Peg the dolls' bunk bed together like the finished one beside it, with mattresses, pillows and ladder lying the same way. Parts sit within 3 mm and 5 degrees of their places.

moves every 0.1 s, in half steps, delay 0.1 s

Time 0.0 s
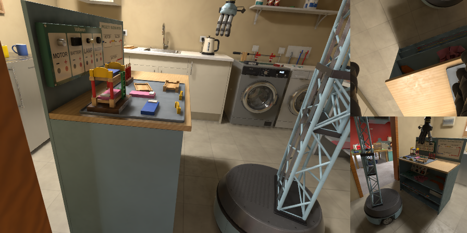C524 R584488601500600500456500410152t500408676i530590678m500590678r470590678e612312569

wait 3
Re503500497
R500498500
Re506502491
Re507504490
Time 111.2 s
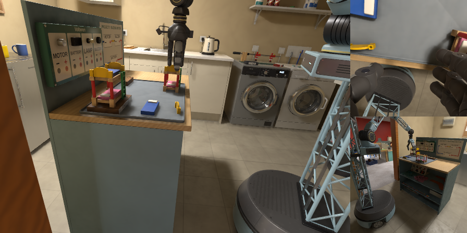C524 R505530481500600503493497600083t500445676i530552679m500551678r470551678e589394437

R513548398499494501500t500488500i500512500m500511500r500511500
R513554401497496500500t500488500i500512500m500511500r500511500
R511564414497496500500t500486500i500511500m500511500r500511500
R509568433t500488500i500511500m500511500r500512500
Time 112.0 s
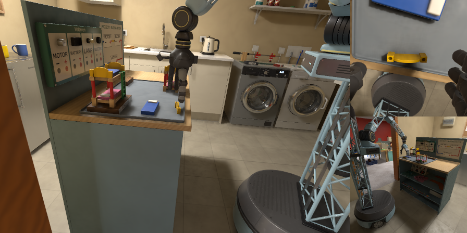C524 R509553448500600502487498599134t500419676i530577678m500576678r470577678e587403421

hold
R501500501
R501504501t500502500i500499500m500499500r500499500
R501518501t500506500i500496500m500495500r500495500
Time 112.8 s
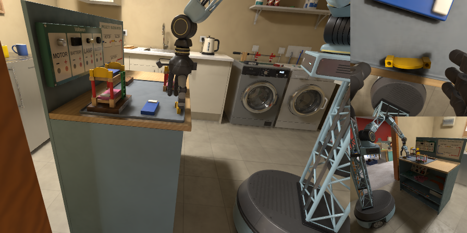C524 R509561448501600501487499599118t500428676i530569678m500569678r470569678e584407422

R500528500t500506500i500489500m500489500r500489500
R500514500t500507500i500489500m500489500r500489500
Rt500508500i500490500m500495500r500490500
Rt500509500i500496500m500495500r500495500
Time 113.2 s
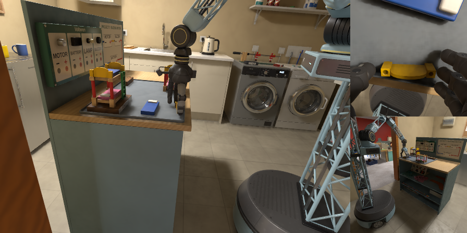C524 R509567448500600501487499599094t500436676i530554678m500554678r470554678e581411422

Rt500509500i500496500m500496500r500497500
Rt500504500i500500499m500499500r500499500
Rt500500499i500497500m500498500r500497500
Rt500502500i500496500m500496500r500495500
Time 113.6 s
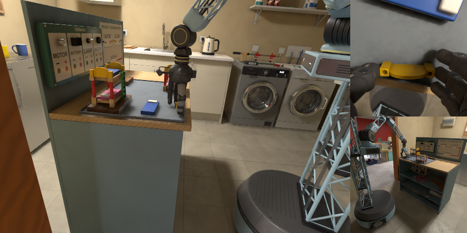C524 R509567448500600501487499599085t500443676i530550678m500551678r470550678e581411422

hold
Rt500505500i500495500m500495500r500495500
Rt500505500m500495500
R501498501t500506500i500496500m500494500r500497500
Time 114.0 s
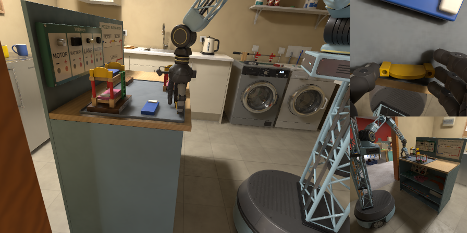C524 R509567448500600501487499599083t500444676i530545678m500550678r470545678e581411422

R501482501r500497500
R499462501i500498500m500493500
R499434504500498500500
R502414513500496500500t500503500
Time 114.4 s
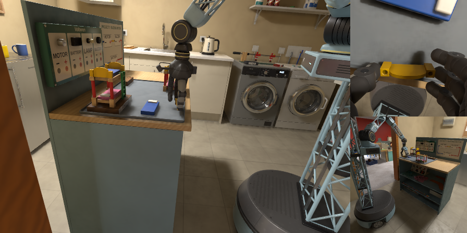C524 R509562448500600501487499599082t500445676i530542678m500550679r470542678e583408422

R499398527500490500500t500502500m500494500r500501500
R498398545501484499500i500501500e534446525
R495410565501478499500t500501500e525454538
R494426578499472499500m500495500e515462554
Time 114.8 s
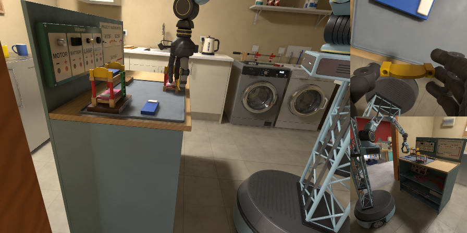C524 R509540455499600502477498597082t500444676i530542678m500550679r470542678e591396426

R494442592499468499500
R496458599501466499500t500504500m500495499
R495472601501464499500t500505500i500499500m500494499r500499500
R495478601499462499500t500506499
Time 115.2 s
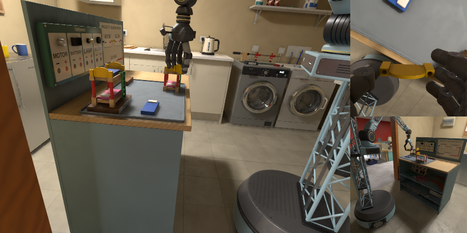C524 R507529475499600502454498589082t500444676i530543678m500549678r470542678e593389439

R493482605500464500500
R493482605500464500500t500504500
R495482601500464500500t500502500m500494500
R495482601500464500500i500501500m500495500r500501500
